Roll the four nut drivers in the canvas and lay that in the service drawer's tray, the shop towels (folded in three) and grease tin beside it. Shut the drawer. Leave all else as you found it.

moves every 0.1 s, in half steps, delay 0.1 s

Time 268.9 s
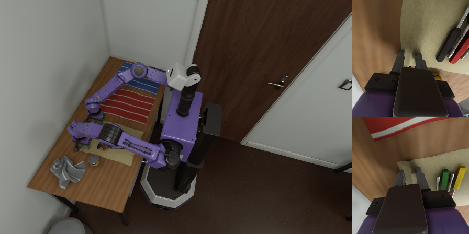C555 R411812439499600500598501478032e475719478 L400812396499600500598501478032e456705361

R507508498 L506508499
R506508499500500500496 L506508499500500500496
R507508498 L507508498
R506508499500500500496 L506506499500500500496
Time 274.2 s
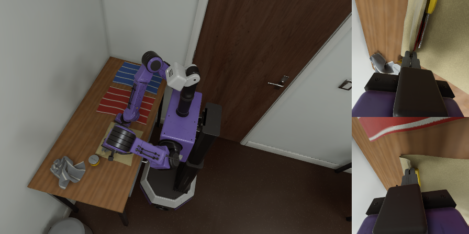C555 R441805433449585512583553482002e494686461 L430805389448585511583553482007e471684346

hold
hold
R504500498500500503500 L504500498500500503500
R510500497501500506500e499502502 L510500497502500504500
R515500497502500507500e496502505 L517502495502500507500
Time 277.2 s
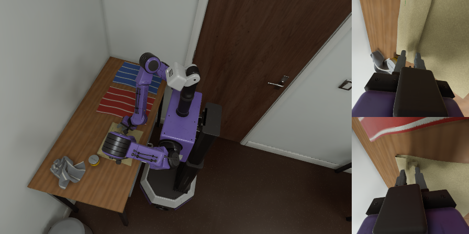C555 R449806431440579514577561483026e491689462 L438806388440579514577562483026e467689342

R512484497498500493500 L506488499
R507492501 L503496500500500497500
hold
L498500499
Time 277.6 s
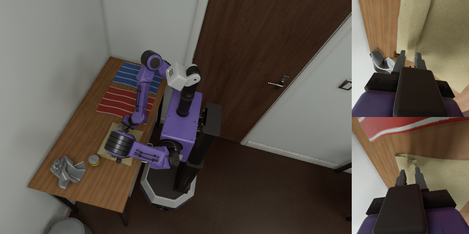C555 R450804431443581513579559482026e493687464 L439805388442581513579559483029e469686342

R498500499
hold
hold
hold
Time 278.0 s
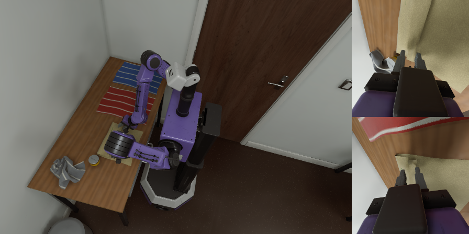C555 R450804430443581513579558482026e493687464 L439805387443581513579559483029e469686341

hold
R497498500501498498540 L497498500498500499500
R497494500502494494533 L497496500498500496500
R494488501503490490500 L493492499497500490500
R493482502505486484493 L491488498495500486500
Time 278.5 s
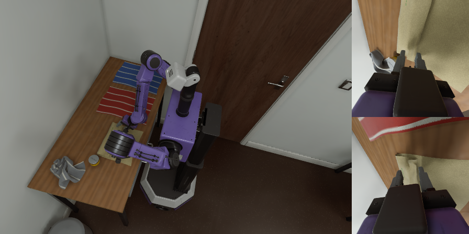C555 R450803430444582513580558483058e493686465 L439804387443581512580558482029e470685342

R488476503507482478500 L487482497496500482500
R485474503508478473493 L487478495494500478500
R482474504507474472500 L485476490494500478500
R482476504508472473496 L485474490494500478500e560458562
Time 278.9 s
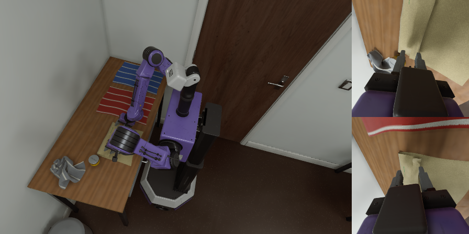C555 R448800431453588511588548494044e495684471 L437802387452587510585549481029e476679344

R483484505508470476500 L485474486495500481500e544472537
R484490500507468478500 L487474487496500482500e526484503
R484498498508468481500 L492478484498502483500e501500450
R481500492508468481508 L498482480498502483500e487514413
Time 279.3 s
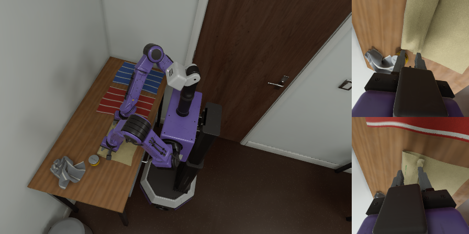C555 R445796432466594508593533513040e494686478 L434797385463593507591537480029e485673351

R480502490508466481500 L500484474496502482500e481522401
R480500487506464482515 L501484470495500483500e486524410
R480500484505464484500 L499482469495500483500e494522424
R479500481505462484522 L499482466497500485500e499520433
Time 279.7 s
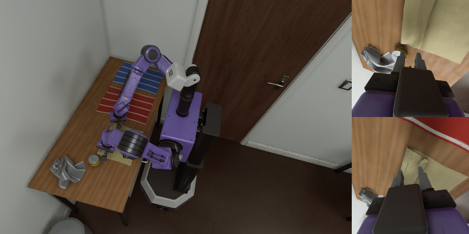C555 R441796430476597506592521534040e491690481 L433794380473596506594527479029e483676336

R479500478504462482500 L498482463497500485500e501518440
R479500476502462484507 L495482458495500486500e505518445
R480502474503462487500 L495484455495500486500e508518451
R480502474501460488504 L494484452497500488500e511516453
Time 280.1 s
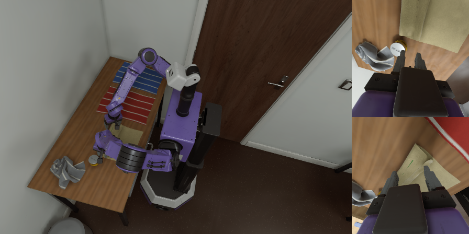C555 R438796426485599504583510555070e486696481 L433790374482598504596518478029e483680324

R481500475501460488500 L497484449497500488500e513514457
R481500475502462491500 L496484446497500488500e515514458
R481502475501462493500 L496486444496500489500e515514461
R482504478502462494504 L494486439497500490500
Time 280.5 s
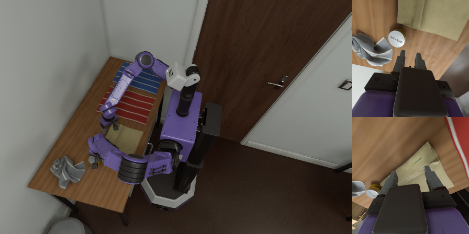C555 R434797422492600502567504574074e483701479 L432787365490599502597510478029e485683315

R483510479501462493500 L494486437497500490500
R484516478499460494500 L495488435497498490500
R487522477499460494500 L495488432
R486524479499462494500 L495490432497500495500
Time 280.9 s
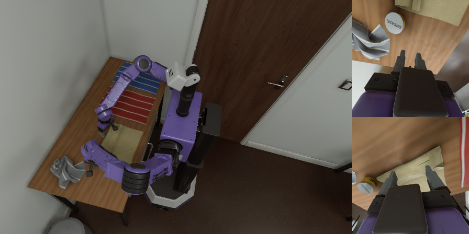C555 R431798417496600501547501588078e480706475 L431785353497600501597504478029e489686308

R489524481499468494500 L497492439498500496500
R491522483501472496503 L498494448498500496500
R493516489500480497500 L498496463e512498494
R495510493500488500500 L498496476e507488511
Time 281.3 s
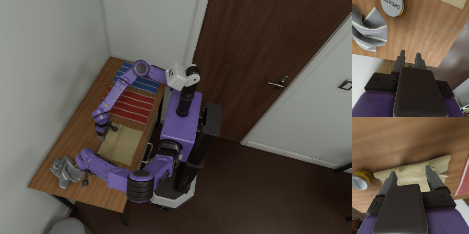C555 R429803414500600500527500596081e477711472 L430783342499600501598501478029e493688303

R498504499500494500500 Le503486515
L498498496
hold
hold
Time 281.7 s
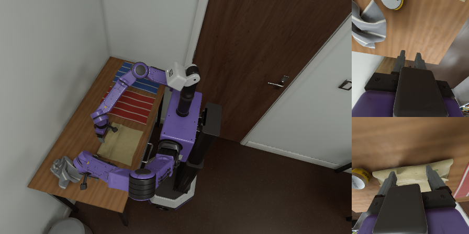C555 R428804413500600501521499598081e477713471 L430783339500600500598500478029e494686304

hold
hold
hold
hold
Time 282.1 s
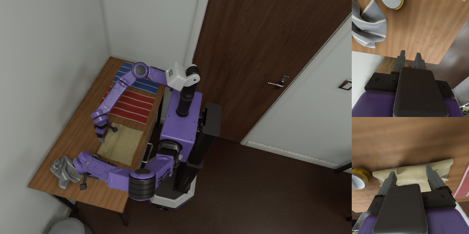C555 R428804413500600501521499598081e477713471 L430783339500600500598500478029e494686304

hold
R503504500
R506508499
R508512499
R507512498497500500500
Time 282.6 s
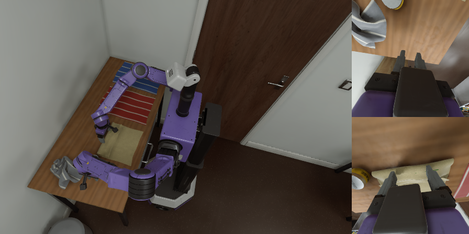C555 R429805413500600501521499598081e476713471 L430783339500600500598500478029e494686304

R507512498
R506510499
R507510501500502500500
hold
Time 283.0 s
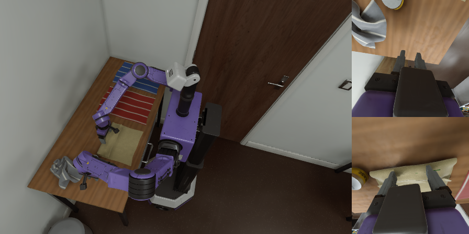C555 R430807412500600499521500598081e476714472 L430783339500600500598500478029e494686304

R503504500
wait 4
R500502500
hold
R500504500
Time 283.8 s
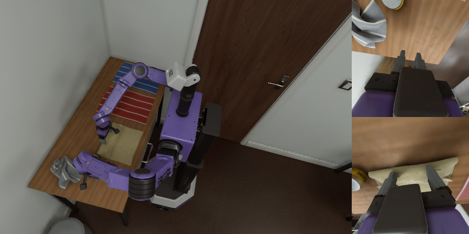C555 R430808412500600500522500597081e476714471 L430783339500600500598500478029e494686304

R504504501
R508504499
R511504499
R512504497500500500497
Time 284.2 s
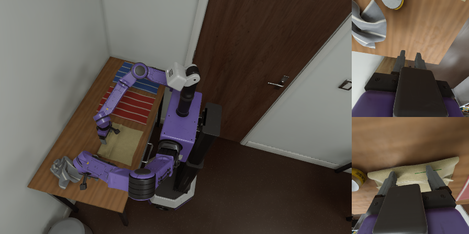C555 R431808412500600500522500597081e476714472 L430783339500600500598500478029e494686304

R515504497500500500496
R515504497
R515504497500500500503
R515502497
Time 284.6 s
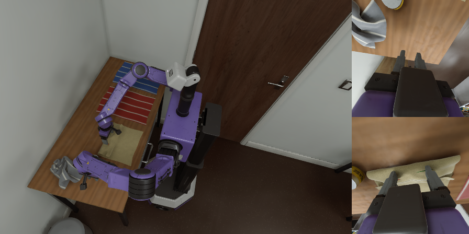C555 R433808412500600500522500598077e476714472 L430783339500600500598500478029e494686304

R515502497
R515502497
R515504497
R517502498
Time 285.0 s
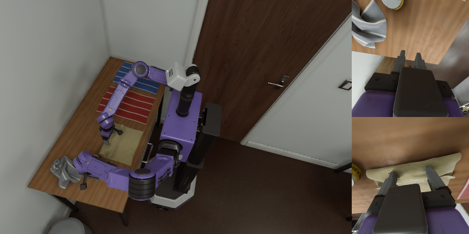C555 R435808411499600500522500597080e477713472 L430783339500600500598500478029e494686304

R517502498
R515502497
R514504495
R514504495
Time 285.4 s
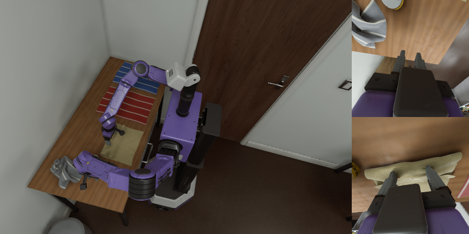C555 R438808411499600500522500597080e477712473 L430783339500600500598500478029e494686304

R515502497
R515502497
R515502497
R515504497
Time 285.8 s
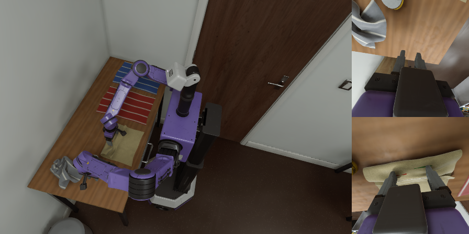C555 R440808410499600500522500597080e477711473 L430783339500600500598500478029e494686304

R512504497
hold
hold
hold
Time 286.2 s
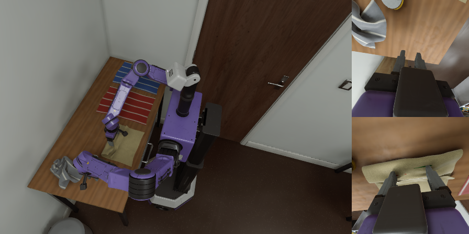C555 R442808410499600500522500597080e477710473 L430783339500600500598500478029e494686304

R504484501500506497495
R508466503500514497500
R508450503498520499495
R506450505498520499500
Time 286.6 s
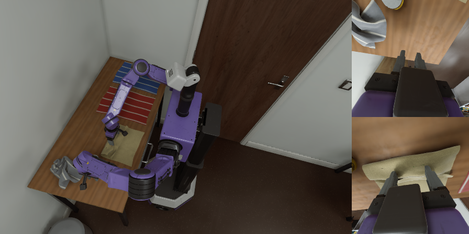C555 R443806410500600500526500597075e478709474 L430783339500600500598500478029e494686304

R503466502500514500500
R502484501
R500498500501502498500 L500500500
hold
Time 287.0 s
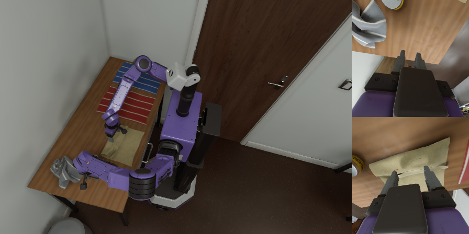C555 R443799411500600500535500594070e480705475 L430783339500600500598500478029e494686304

R500500500
B499500500
B490500500
B475500500
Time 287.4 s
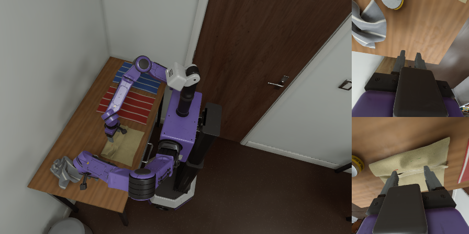C555 R444799411501600500535500594070e480705475 L430783339500600500598500478029e494686304

L507498501500500500500 B462500505
B459499510
B467499509
B482499508
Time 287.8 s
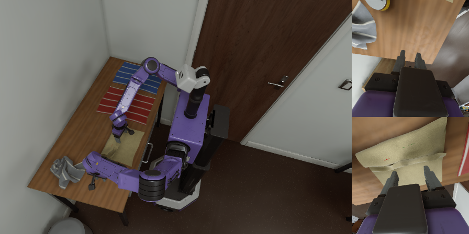C555 R457799409501600500536500593070e494706473 L443783338500600500597500476029e506686302

hold
L485506503
hold
hold
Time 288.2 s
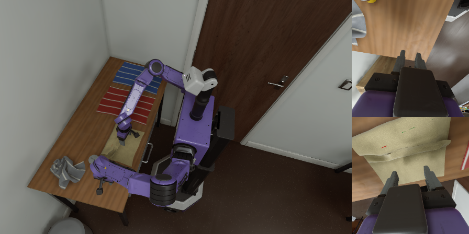C555 R460800406501600500534500594070e497705471 L447783334500600500598500478029e512686300

hold
hold
hold
R499502502500504500500 L499502504 B500500500
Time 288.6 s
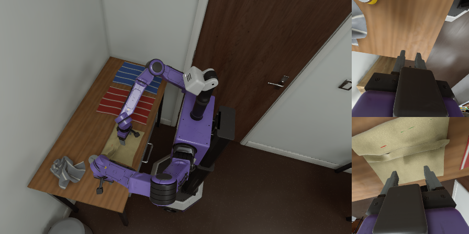C555 R461799406501600500535500594070e497705471 L448782335500600500598500478029e512686301

R502500504500508500495 L505500509
R508498509500514500500 L512500520
R510498513500522500495 L515504530
R512500514500530500500 L518508539
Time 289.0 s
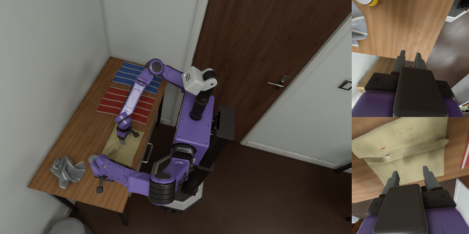C555 R461799407501600500539500592065e498705472 L449783336500600500598500478029e512685301

R512500517500534500496 L521510544
R515500517500536500500 L523510548
R516498518500538500495 L524512547
R519500518500538500500 L524514547
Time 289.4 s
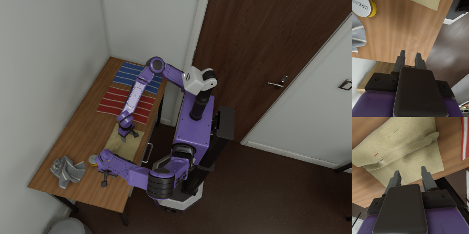C555 R464799410501600500557500582056e499704475 L452785344500600500598500478029e510683305

R518500516500538500496 L524516544500500500497
R518500516502538501500 L522518543501500498497
R519498515502538501496e511482506 L522518543e482498519
R519500515500538500500e511482506 L522520543e481498521
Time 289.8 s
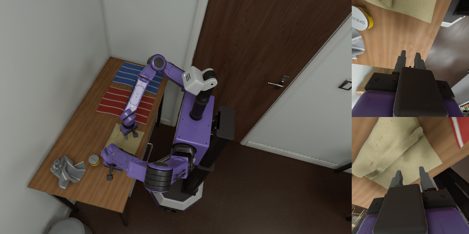C555 R467799413500600500575500566047e500702477 L456787352500600499598500478026e508681310

R519500515500538500497 L524520541e480496525
R520500516500538500500 L521522542e479496530
R520498516500538500496 L521522542
R522500514501538498500 L522522540
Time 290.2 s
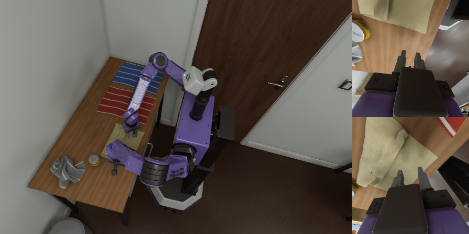C555 R470799416500600500589500546040e502698478 L460791360501600500598499478026e504680315

R522500514501538498500 L520522539
R520502513500538500497 L522524537
R520504513500536500495 L522526537
R521510512500536500500 L520528536
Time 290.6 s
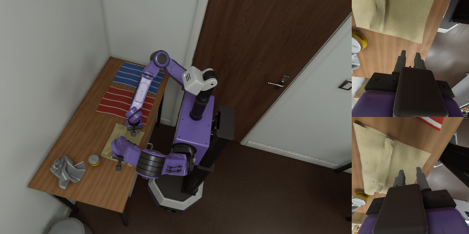C555 R474799418500600500597500524033e504696480 L464795367501600500598499478026e500680322

R524516511500538500497 L520530536
R525522510500538500500 L520532533
R527526511500538500500 L520534533
R525528510500534500500e500496490 L518532529
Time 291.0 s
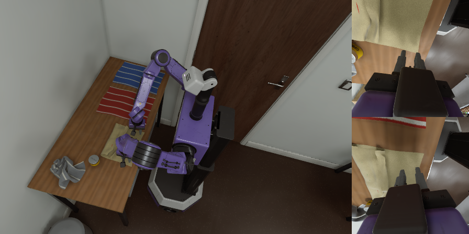C555 R478802420500600500600500500028e505695481 L468801373501600500598499478026e496680330

R521524509500528500500 L514528524
R515518507500520500500 L511520519
R509512502500514500500 L507514511
R504506501 L503508505
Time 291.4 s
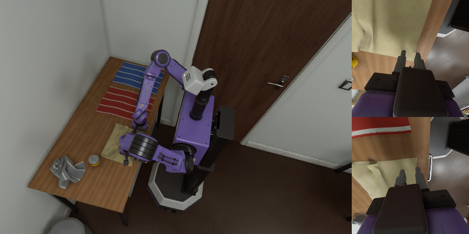C555 R482806422500600500598500481028e505695480 L471806378501600500598499478026e492681338

hold
hold
hold
R500502500 L500502500
R500506500 L500506500
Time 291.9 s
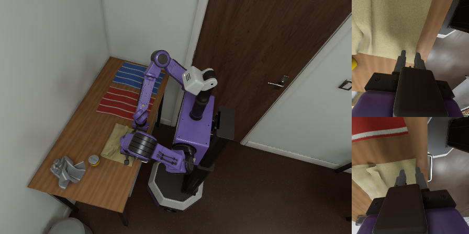C555 R483807422500600500598500478028e505695480 L471807379501600500598499478026e492681339

R500512500 L500510500
R499514502 L500512500
R499514502 L500514500499500502500
R499514502 L502514501
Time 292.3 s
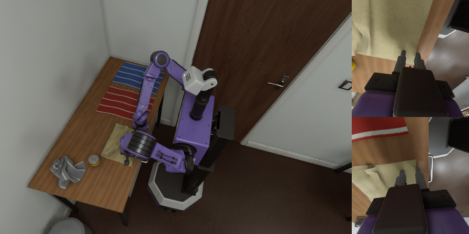C555 R483809422500600500598500478028e504696479 L471809379501600500598499478026e491682340

R498514499 L503512500
L500508500502500501500
R498504499
L501502498
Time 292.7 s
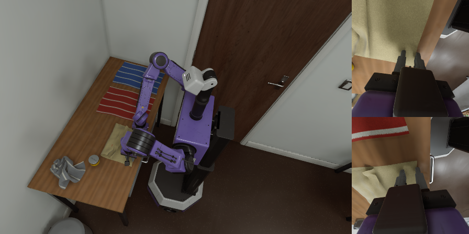C555 R482811422500600500598500478028e503697478 L471811379500600500598500478026e490683343

hold
hold
hold
L499502502
R500502500
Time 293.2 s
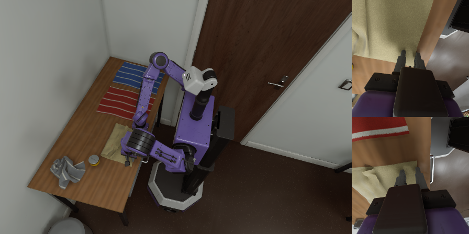C555 R482811422500600500598500478028e503697478 L471811379500600500598500478026e490682343

R500506500 L500504500
L500506500
R502506501
R502506501 L500506500
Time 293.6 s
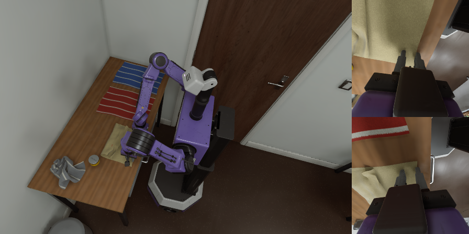C555 R482812422500600500598500478028e503698478 L471812379500600500598501478026e490683344

R502506501
R500508500500500500497 L500506500500500500497
hold
R497506500500500500497 L497506500500500500497
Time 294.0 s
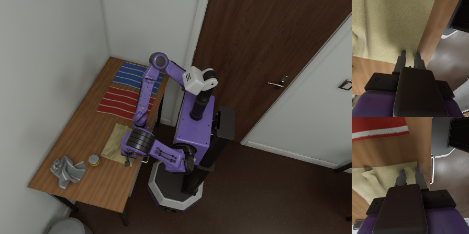C555 R482812422500600500598500478025e502698478 L471812379499600500598501478023e489683344

R496506502 L494504501
R493506502500500500497 L493504502500500500497
R493504502 L492504501
R493506502500500500497 L492504501500500500497
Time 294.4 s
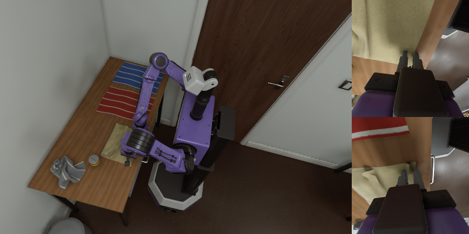C555 R482812422500600500598500478019e502698478 L471812379500600500598500478017e489683344

R490506503 L490504503
R488506503500500500497 L488504503500500500497
R488506503 L488504503
R489504504500502500497 L489504501500500500497
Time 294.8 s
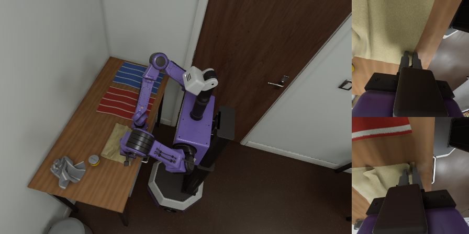C555 R481812422500600500598500478014e502699478 L470812379500600500598500478012e488684344

hold
R496506502500500500497 L496506499500500500497
hold
R499506502500500500497 L498504499
